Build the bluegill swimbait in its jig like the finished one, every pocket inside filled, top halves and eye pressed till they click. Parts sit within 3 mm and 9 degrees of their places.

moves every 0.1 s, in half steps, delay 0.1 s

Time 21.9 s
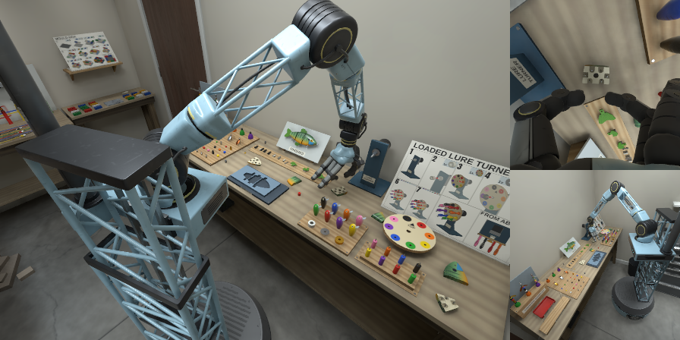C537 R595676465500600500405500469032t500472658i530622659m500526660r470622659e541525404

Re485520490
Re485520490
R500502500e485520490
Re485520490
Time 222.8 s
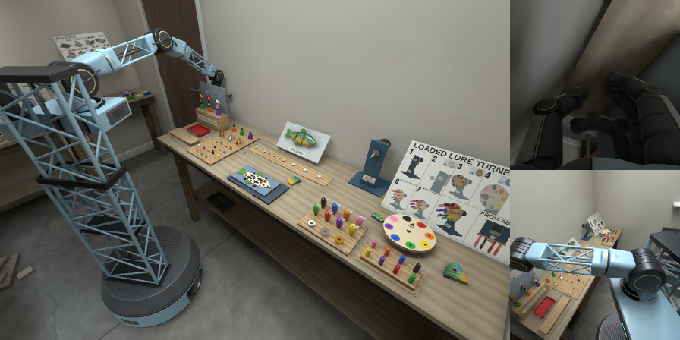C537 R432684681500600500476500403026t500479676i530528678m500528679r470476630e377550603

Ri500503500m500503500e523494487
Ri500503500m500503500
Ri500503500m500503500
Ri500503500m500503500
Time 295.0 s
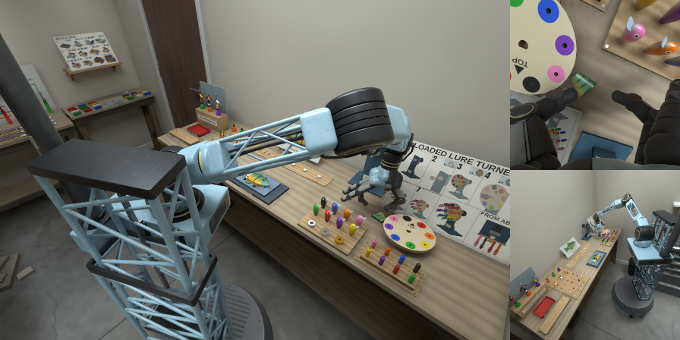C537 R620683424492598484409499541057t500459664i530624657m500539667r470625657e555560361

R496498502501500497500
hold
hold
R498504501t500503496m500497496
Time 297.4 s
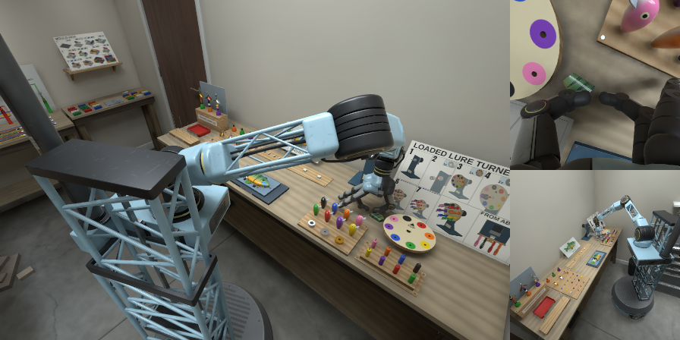C537 R615692429493599485409500541012t500481658i530623659m500516660r470625657e556562364

R441500546e497484520
R451498539t500501500e496484518
R463500528e499492514
R481500515
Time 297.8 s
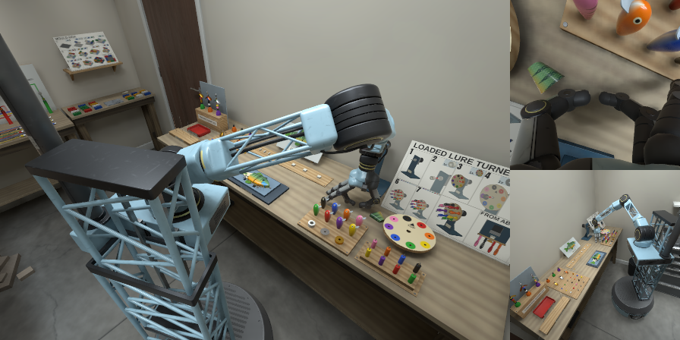C537 R604692437493599484409501541012t500481658i530625657m500516660r470625657e555559368

R492500507
hold
hold
hold
R511478494502502499500t500497500m500503500
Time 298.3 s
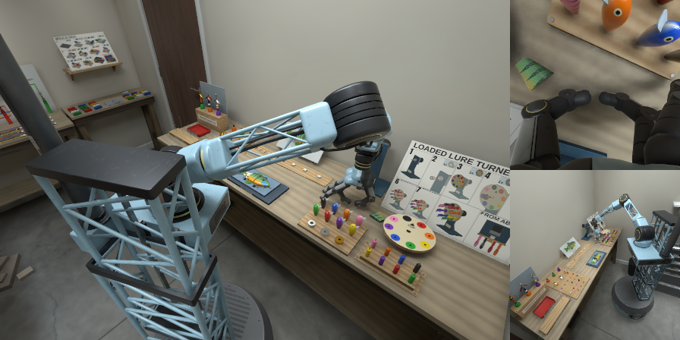C537 R602692438493599484409500541012t500482658i530625657m500516660r470625657e555559368

R525460486505506497500t500493500m500507500
R552450474512514493500t500490500m500510500
R569458464518520490500t500489500m500511500e487494439
R574468461519522489500t500488501m500511500
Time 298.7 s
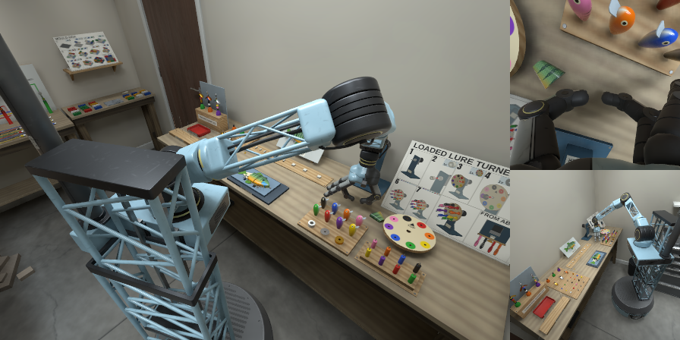C537 R609685435495599490412500547027t500474658i530625657m500524660r470625657e553556361

R567478465518518490500t500488504m500511504
R539488480511510494500t500487509m500511509
R517496493t500488512m500511513
Rt500489513m500508512
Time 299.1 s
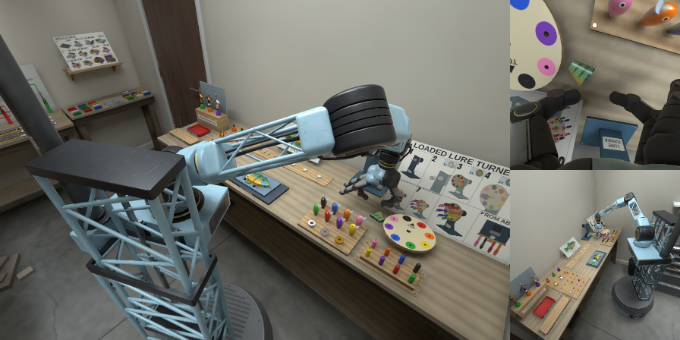C537 R621681430499600500417500556055t500460664i530625657m500539667r470625657e552556354

R499500498t500490509m500510508
Rt500490505m500511504
Rt500491502m500510502
hold
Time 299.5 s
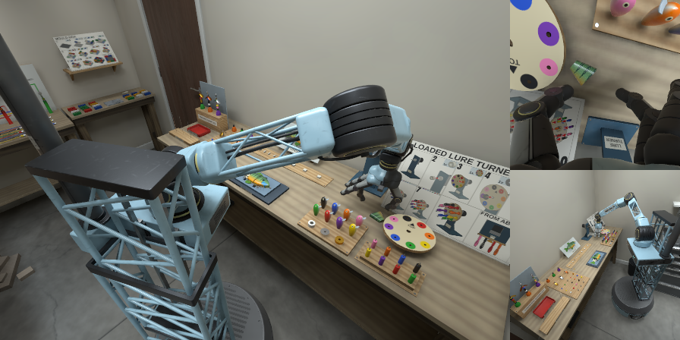C537 R621681429500600500417500556082t500446676i530625657m500552678r470625657e552556354

R499500503
R497500504t500499499
hold
hold
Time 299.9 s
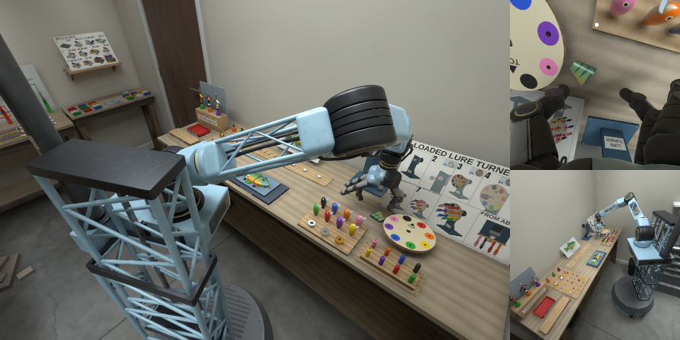C537 R621681430500600500417500556091t500442676i530625657m500556678r470625657e552556354

hold
hold
R503508510500510500500
R506516519500520500500
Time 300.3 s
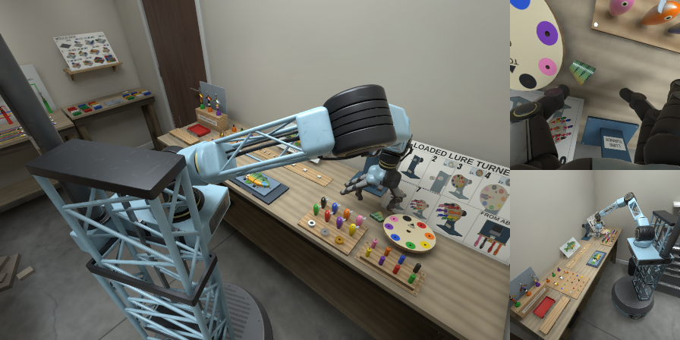C537 R621681430500600500418500558091t500441676i530625657m500556678r470625657e552556355

R508520527500526500500
R509520525500524500500
R505524513499514498500
R501530502500506500500e508520502
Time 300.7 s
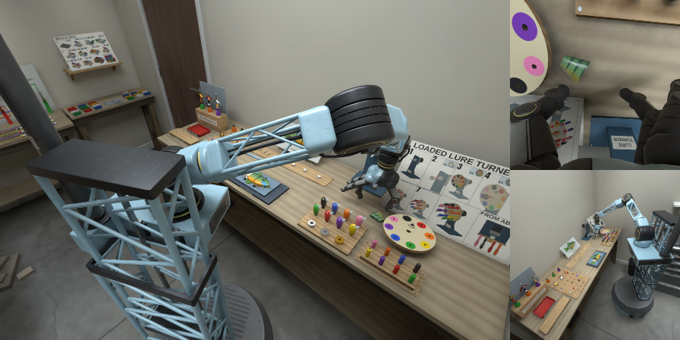C537 R622686435500600500428500570091t500441676i530625657m500556678r470625657e554559361

R493524495e504514491
R484516488
R476506486
R471502481
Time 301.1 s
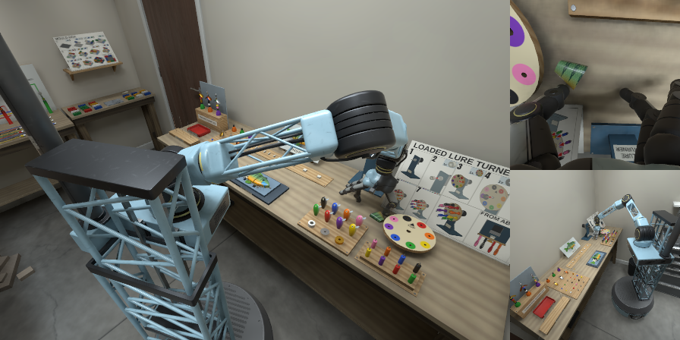C537 R620690433500600500429500570091t500441676i530625657m500556678r470625657e554560359

R472500479
R472500479
R471500480
R472498479500500500500
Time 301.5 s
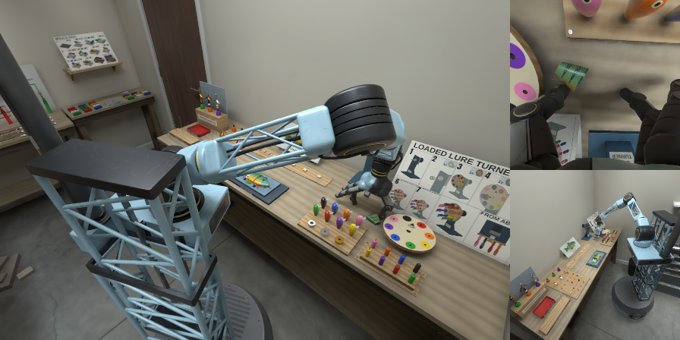C537 R614690429500600500429500570091t500441676i530625657m500556678r470625657e552556355

R473500481
R474498482e489488481
R483500489e494496485
R493500495
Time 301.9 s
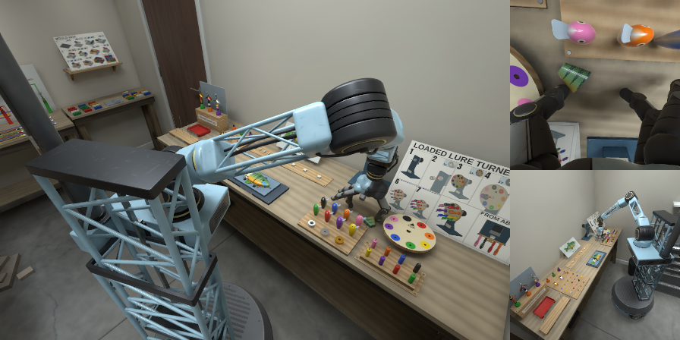C537 R609690425500600500429500570091t500441676i530625657m500556678r470625657e549553352

hold
hold
hold
hold
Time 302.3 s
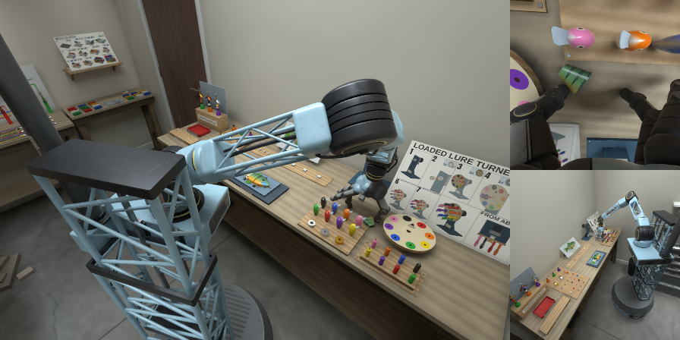C537 R609690425500600500429500570091t500441676i530625657m500556678r470625657e550553352

hold
R500498500
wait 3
R501476497500502500500t500504500m500497500
R502452495500508500500t500507500m500493500
R505436484500528500500t500510499m500490499
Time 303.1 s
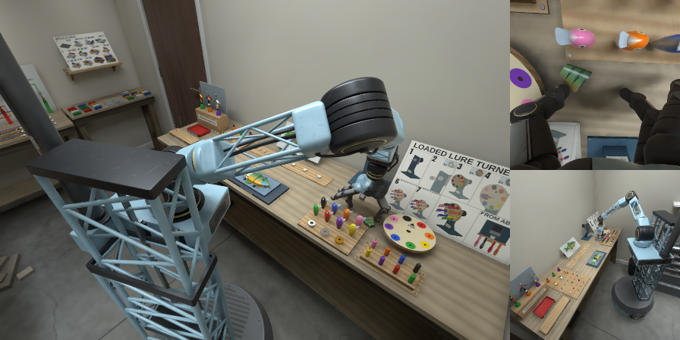C537 R609685425500600500430500572086t500444676i530625657m500553678r470625657e548550351

R505442472500550500500t500511494m500489494e473454492
R508468466500570500500t500512489m500489489e477464496
R508496461500578500500t500511485m500490485e487476505
R509522463498576501500t500510489m500494493e497490511
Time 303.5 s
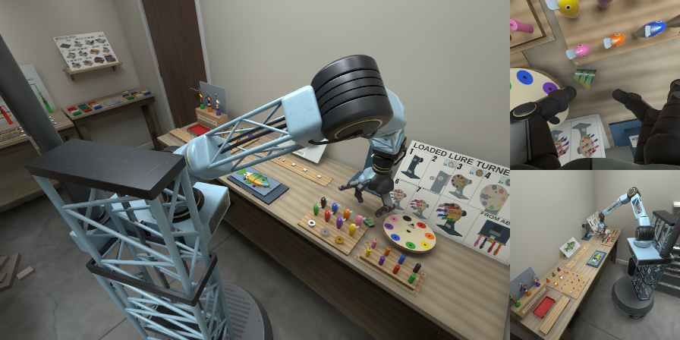C537 R611678418500600500467500594056t500459666i530625657m500538667r470625657e543542351

R508534466500566500500t500509498i500497503m500492500r500498501
R505528477500540500500t500495505i500500501m500500498r500500499
R502510492500516500500t500496501m500498495r500501499
Rt500498496i500501499
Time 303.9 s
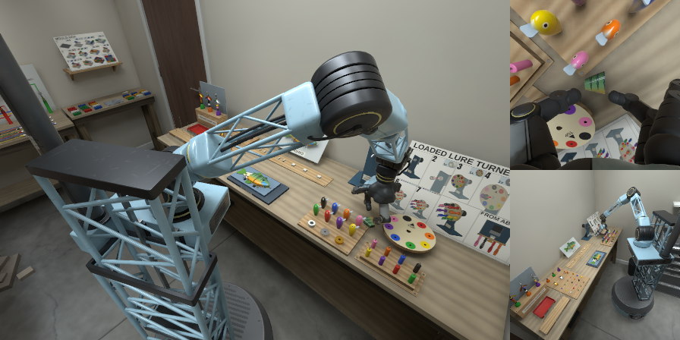C537 R612683413500600500498500600048t500462663i530624658m500533663r470624657e544542352

Rt500503495m500501500
R501500497t500510495i500499501m500486494r500495504
R500508500t500502498i500501499m500500499r500499500
R498522501i500502498
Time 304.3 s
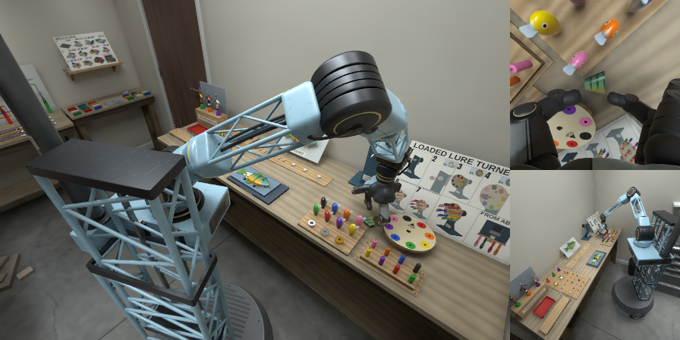C537 R612683413500600500498500600035t500468657i530623659m500526658r470622659e544543352

R497534504i500502498r500503498
R497538504r500501500
R498532501i500503497r500500501
R500524500
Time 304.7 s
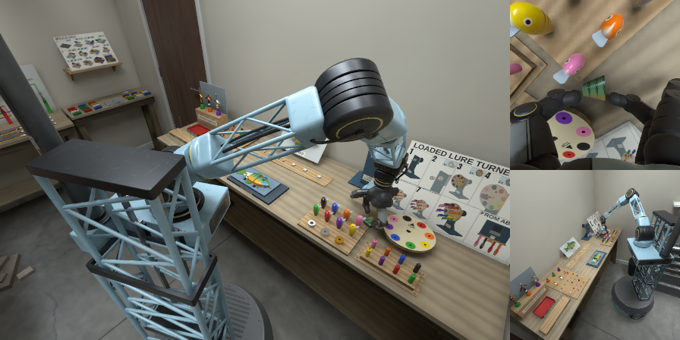C537 R612690414500600500498500600044t500465658i530622659m500533660r470625657e547546354

R500516500
R500508500r500501499
hold
hold
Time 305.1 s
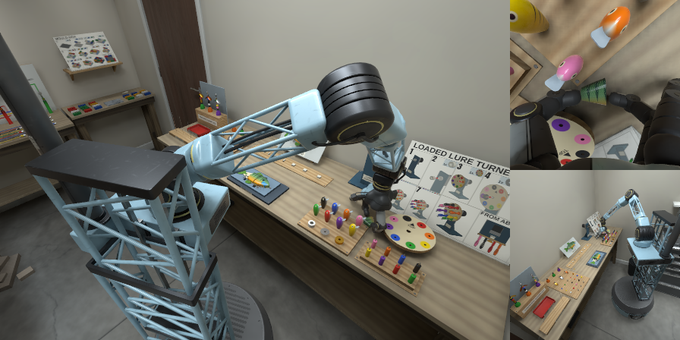C537 R612692414500600500498500600044t500465658i530622659m500533660r470623658e547547354

Rt500503500i500502498m500498500
Rt500507500m500495500r500501498
hold
Rm500495500
Rt500499500m500499500
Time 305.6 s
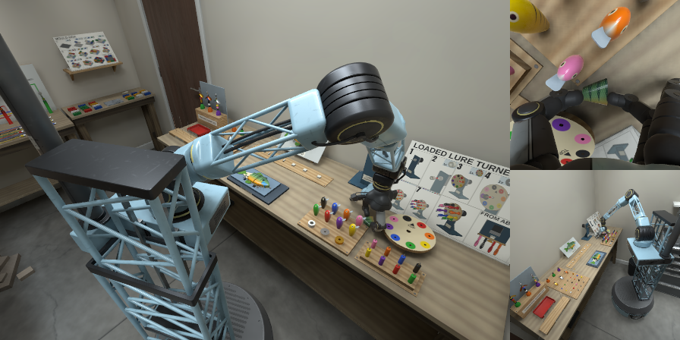C537 R612692414500600500498500600036t500470658i530621660m500530660r470620661e547547354

Rt500500499i500501499m500497499r500503498
Ri500499501r500501499
Rt500502499i500498502m500497499r500499501
Ri500498502r500497502
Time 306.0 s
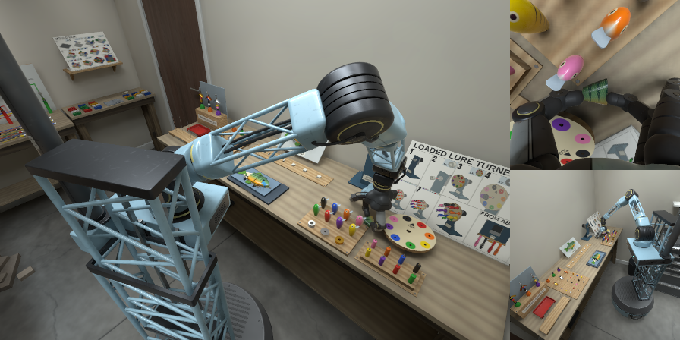C537 R612692414500600500498500600036t500469658i530619662m500529660r470618663e547547354

Ri500498502r500496503
hold
Ri500499501r500495503
R500494500r500495503
R500484500r500495503
R500474500e492490490
R498472501m500497499
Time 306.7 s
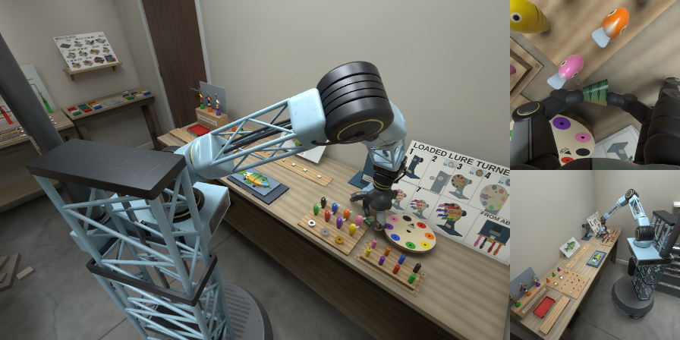C537 R612690414500600500498500600035t500470658i530617664m500528660r470611667e546546354

R499478498
hold
R500496500
hold
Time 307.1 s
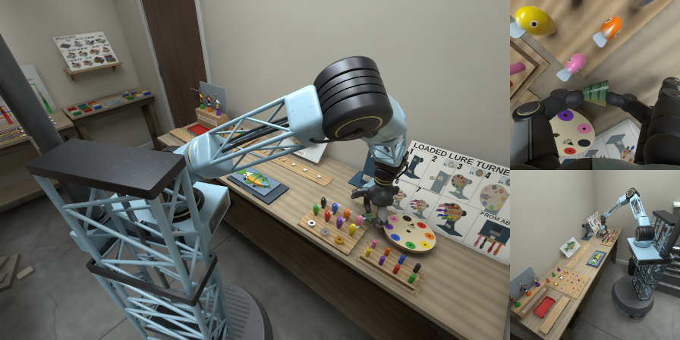C537 R612687414500600500498500600035t500470658i530617664m500528660r470611667e545545353

hold
R500476500
R496452502
R479434512500506500500
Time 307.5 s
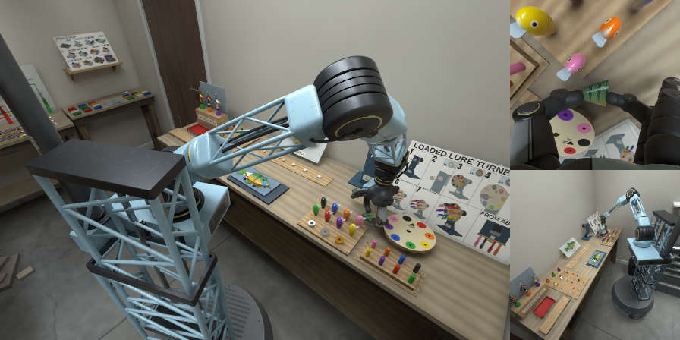C537 R612684414500600500498500600035t500470658i530617664m500528660r470611667e544542353

R455434527500516500500
R429446546502528499500e459434525
R406462561503540501500e458432539
R392478569503548501500e458432555
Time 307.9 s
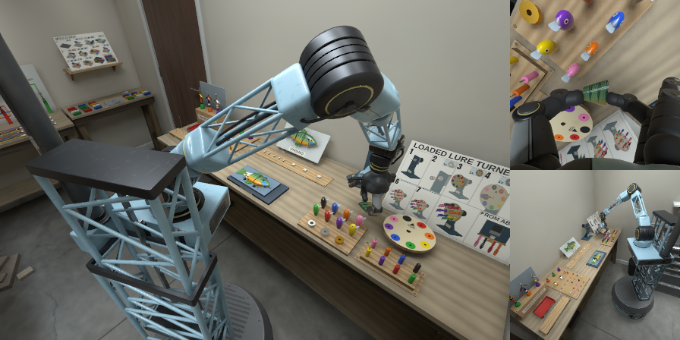C537 R602672421501600501512499599035t500470658i530617664m500528660r470611667e536529358

R392484569502554499500e455432568
R392488569502558499500
R393490566502560499500
R395494567502560499500
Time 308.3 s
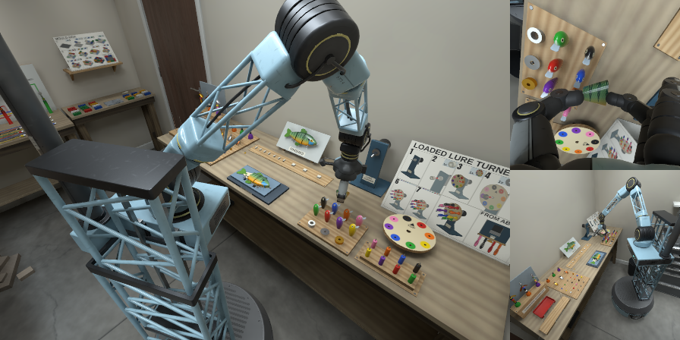C537 R580669434503600502548497587035t500470658i530617664m500528660r470611667e526515374

R397496566502562499500e452454586
R404498562502560499500
R412500556502556499500
R417502553501552497500
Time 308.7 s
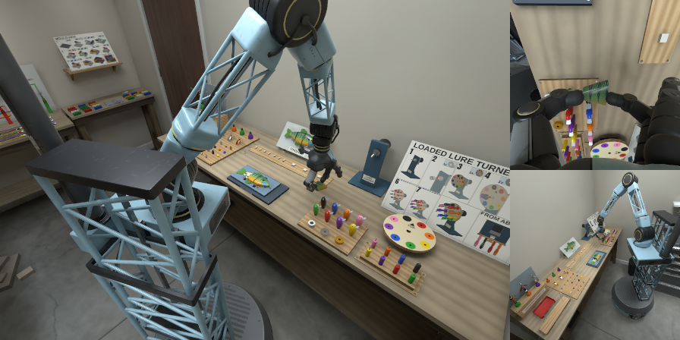C537 R560669447505600501580495560035t500470658i530617664m500528660r470611667e516506392

R421500551501550497500
R424500549499548498500e455482571
R426502548499548498500e459488566
R428504547499546498500e457490567
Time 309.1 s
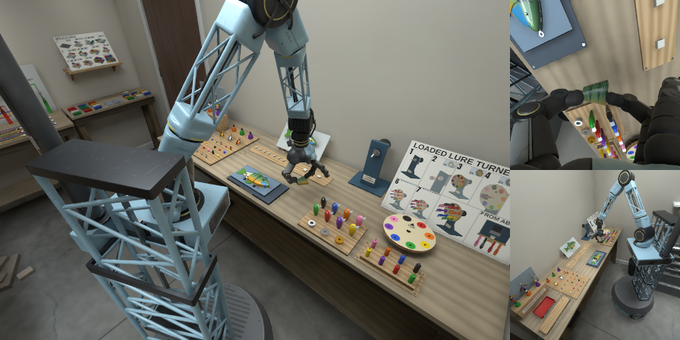C537 R544669457507600499596493528035t500470658i530617664m500528660r470611667e506502407

R428506547499546498500
R428506547499544498500
R426506548499544498500
R424506549499544498500
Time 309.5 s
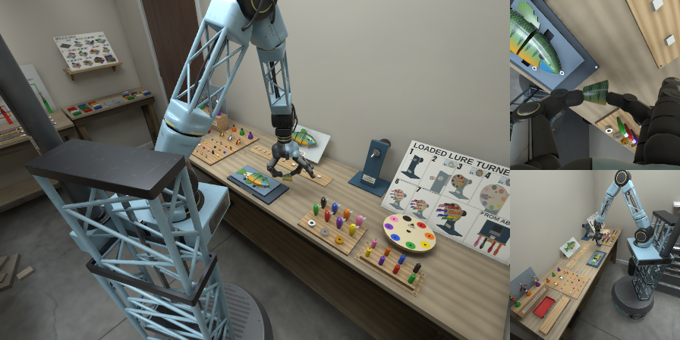C537 R530670467508600496600492496035t500470658i530617664m500528660r470611667e496500421

R422508550499546498500
R421512551499546498500e458506560
R418514554497546499500e458510560
R413516557497544499500e455512564
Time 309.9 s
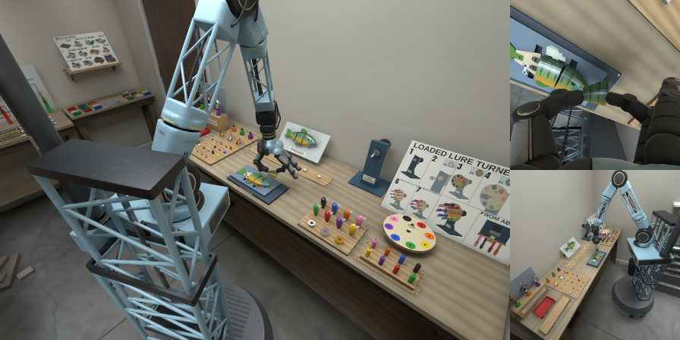C537 R514672477508599493593490465035t500470658i530617664m500528660r470611667e487501434

R409518559497544499500e452516566
R408524557499540498500e454520566
R416530555499536498500
R435536543500526500500
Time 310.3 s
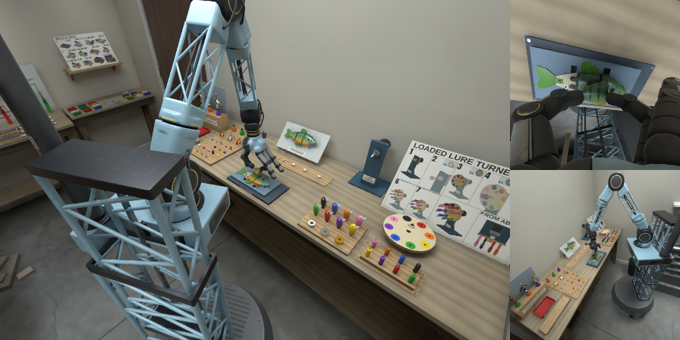C537 R496676489506599490579489439035t500470658i530617664m500528660r470611667e477505448

R455538527500516500500
R482526512
hold
R500500500
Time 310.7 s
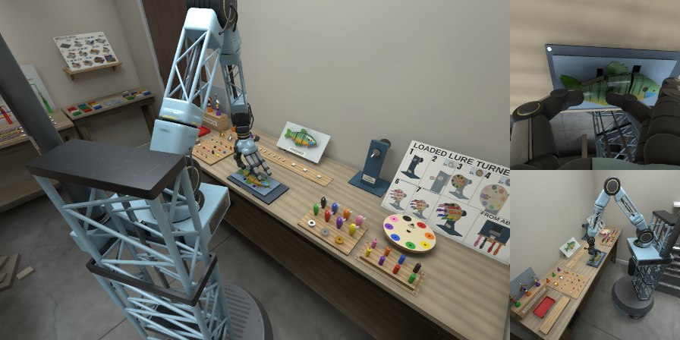C537 R488683494506599489572488431035t500470658i530617664m500528660r470611667e474509455

hold
hold
R500504500501502497500m500498500
R499508503502504495500i500501499r500502499
